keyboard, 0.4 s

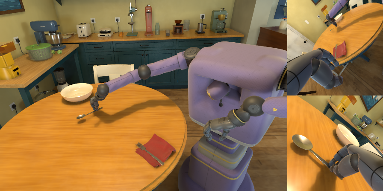R -340 651 1001, -3 100 4, -68 -5 73, 0, tips 17 35 105, 26 45 106, 7 45 106. L 275 524 561, 0 100 0, 95 -1 -30, 28, tips 17 -18 105, 26 -62 106, 7 -62 106. Camera 699, -2 49 87, 100 4 0

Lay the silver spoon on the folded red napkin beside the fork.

R> d56 r19 s47 q17 L> x1
